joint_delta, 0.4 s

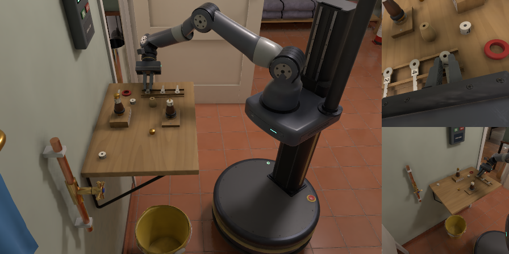R joints 64 76 39 47 97 53, 444 -422 26, 47 68 -56, 82 -57 0, 14. Torso joints 532. Base. Camera 950 648 783, -43 -63 -65, -82 57 -1

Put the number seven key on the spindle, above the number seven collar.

R495458558501485491487 B500500500
